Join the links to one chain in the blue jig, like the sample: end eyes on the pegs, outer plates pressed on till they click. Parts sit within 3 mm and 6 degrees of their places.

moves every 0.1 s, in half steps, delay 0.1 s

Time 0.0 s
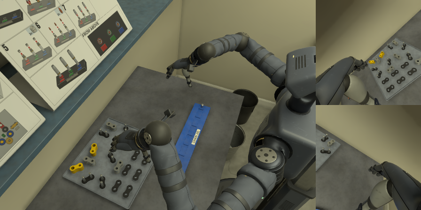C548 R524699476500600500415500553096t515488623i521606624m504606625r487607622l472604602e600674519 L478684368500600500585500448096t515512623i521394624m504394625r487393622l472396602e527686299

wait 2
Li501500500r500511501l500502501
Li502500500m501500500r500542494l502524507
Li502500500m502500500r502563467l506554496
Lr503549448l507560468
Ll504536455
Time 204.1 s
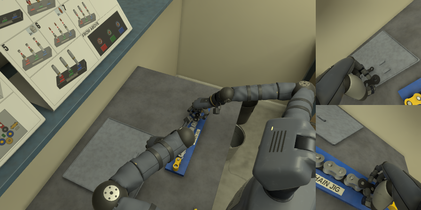C548 R549751462493600496409495540008t517530607i518562609m506545563r490543556l478542551e653686444 L499722390500600500591500459008t515470624i516439625m506455562r490457556l478458551e467666320

Rt500498500i500502500
Rt500497501i500503500
Rt500495500i499507499m500500501r500499501l500500501
Rt500494499i499508499m500499505r500498503l501499504
Rt500496499m500500506r500497505l501499503
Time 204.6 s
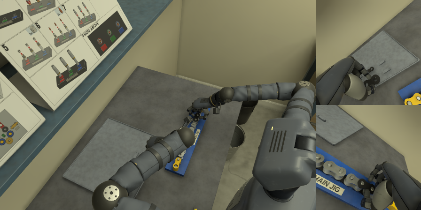C548 R549751462492600496409495540015t517526607i518567608m506545564r490542557l478541552e653686444 L499722390500600500591500459008t515470624i516439625m506455562r490457556l478458551e467666320

Rm500500506r500499506l501498505
Rm500500505l500500503
Rm500499504r500500504l500500503
R498490499i500499500m500499503r500500502
R498470499r500500502
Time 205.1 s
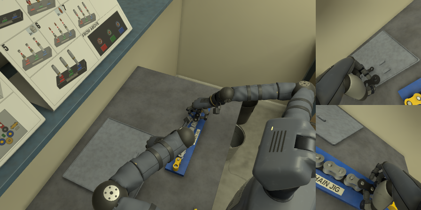C548 R549751462493600496409495540019t517523606i517571608m506544573r490540564l478540558e653686444 L499722390500600500591500459008t515470624i516439625m506455562r490457556l478458551e467666320

R486450497501500498500l500500501
R462436490502500497500
R437432485503500495500
R422432483504502493500l501499501e423494539
R419434484504502493500e415488536 L509508508
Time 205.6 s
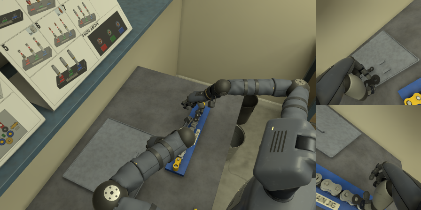C548 R540736460495600497409497540019t517523606i517570608m506543574r490541566l478540559e647686447 L499722390500600500591500459008t515470624i516439625m506455562r490457556l478458551e467666320

R427438483504502493500e416486530 L530520517
R442452485 L555534529499498497500
R457466491501500498500 L579548543498498496500
R475480495501500498500 L590560549496498495500e556532587
L586566547496498495500e557554578
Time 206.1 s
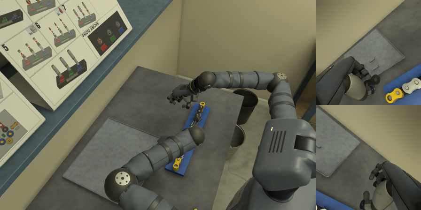C548 R524723457500600500409500541019t517523606i517570608m506543574r490541566l479539560e627683454 L512731397502600499591497460008t515470624i516439625m506455562r490457556l478458551e473670332

L564562532499498497500e545572558
L535556515e522568526
L511538504e510540510
L501520498e502520501
Le500504500
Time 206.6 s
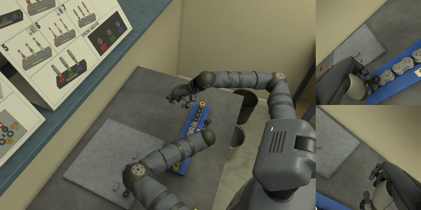C548 R523723456500600500409500542019t517523606i517570608m506543574r490541566l479539560e626683454 L524745403504600497592495461008t515470624i516439625m506455562r490457556l478458551e483685344

Re500494500
R500500500
hold
hold
hold
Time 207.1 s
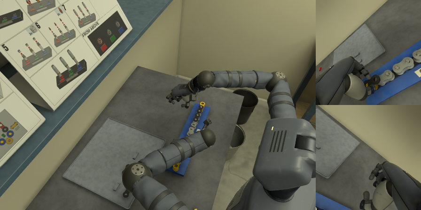C548 R523722457500600500409500541019t517523606i517570608m506543574r490541566l479539560e626682454 L524745403504600498592495461008t515470624i516439625m506455562r490457556l478458551e483684344

L501498503498500499500
L501498505498502496500
L501504503e498518496
L500510500e499530497
L500510500e499528497
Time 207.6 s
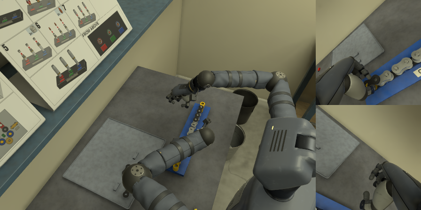C548 R523722457500600500409500541019t517523606i517570608m506543574r490541566l479539560e626681454 L524745404506600496591493460008t515470624i516439625m506455562r490457556l478458551e483686344

L500508500e499522497
L500506500
L501506498
hold
hold
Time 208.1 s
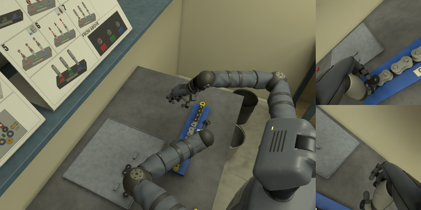C548 R523722457500600500409500541019t517523606i517570608m506543574r490541566l479539560e626682454 L524747404506600496592493460008t515470624i516439625m506455562r490457556l478458551e483691344

hold
L500502500499500497500
L498504499
L498504499499500497500t502491497i501509497
hold
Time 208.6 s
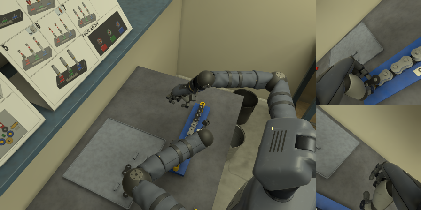C548 R523722457500600500409500541019t517523606i517570608m506543574r490541566l479539560e626682454 L524748404507600496591492460007t516469624i516439625m506455562r490457556l478458551e482691343

L500502500
hold
hold
Rt500498504i499504506
Rt501489513i498515514
Rt502477517i498527516
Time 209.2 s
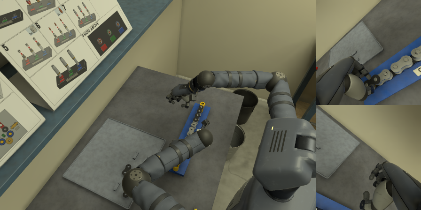C548 R523722457500600500409500541020t517522608i517571610m506543574r490541566l479539560e626682454 L524748404508600496591491460006t516469623i515439625m506455562r490457556l478458551e482691343

Rt498470511i499528508
Rt498477503i501516500
Rt498489499i501506499
Rt499496499
hold
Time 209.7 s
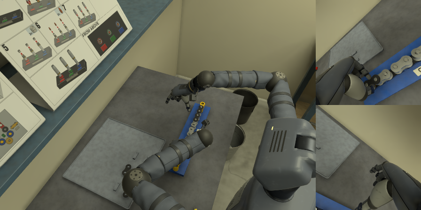C548 R523722457500600500409500541071t516488623i515605624m506543574r490541566l479539560e626682454 L524748404508600496591491460006t516469623i515439625m506455562r490457556l478458551e482691343

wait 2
Rt500505501i500490501 Lt501494499i501507499
Rt500512501i500483501 Lt500498500i500502500
Rt500513501i500485501 Lt500501500i500499500
Rt500513500i500487500 Lt500502500i500498500
Rt500512500i500487500 Lt500503500i500497500
Rt500513500i500488500 Lt500504500i500495500m500500501
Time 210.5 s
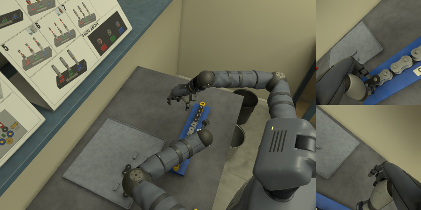C548 R523722457500600500409500541047t515502624i515586625m506543574r490541566l479539560e626682454 L524748404508600496591491460009t516470624i515437626m506455562r490457556l478458551e482691343

Rt500512500i500489500 Lt500507500i500494499m500500504r500503503l500500503
Rt500511500i500495500 Lt500504500m500501504r500502506l501502505
Rt500509500i500496500 Li500497500m500502508r500501505l501503506
Rt500501500i500495500 Lm500501507r500500503
Rt500501500i500499500 Lm500500506r500500502l500500502
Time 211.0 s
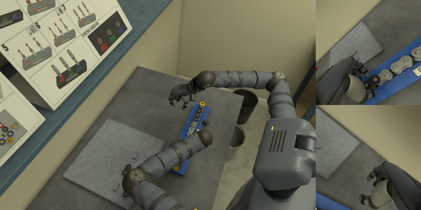C548 R523722457500600500409500541022t515520624i515572625m506543574r490541566l479539560e626682454 L524748404508600496591491460018t515477624i515430625m506457568r490460561l479460556e482691343

Rt500502500i500498500 Lm500500502r500500502l500500502
Rt500508499i500494499m500500498r500500499l500500499 L500494500m500499502r500500502
Rt500502500i500501500m500501500r500499500l501500500 L498470499r500500502
Rl500500501 L491446492r500500502e490460494
Rm500500501r500500501l500500501e499504502 L467428469500502500500e469416470
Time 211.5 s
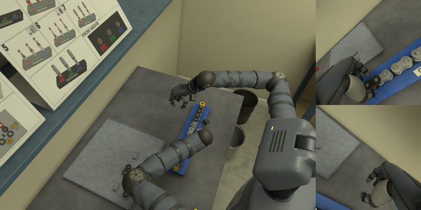C548 R523722457500600500409500541015t515525624i516566625m507543573r490540565l479539559e626682454 L524745404508600496591492460019t515477624i515429625m506456574r490460564l478461559e482690343

R496498495 L442420448501502503500e452398443
R482500478 L425424434501502503500e444420420
R464502459 L417436427501502503500e444432401
R443498438e436494507 L408450422501504503500e446440384
R429498423e415490507 L403468419501504503500e451466375
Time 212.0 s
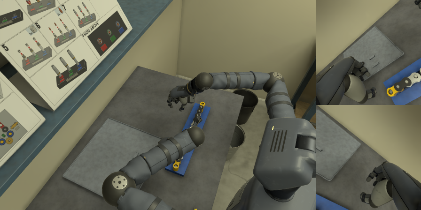C548 R520722452500600500409500541018t515523624i516570625m507543574r490540566l479539560e621683455 L509726391505600497591494458019t515477624i515429625m506456574r490460566l478461559e470669326

R422500414e402494502 L403486417e455492366
R418500409e395496495 L404496415501504503500e466506363
R418500409e391496486 L404500415e476514357
R420500410e390494479 L403500417501504503500e489528358
R420502410e389498469 L403500417502504504500
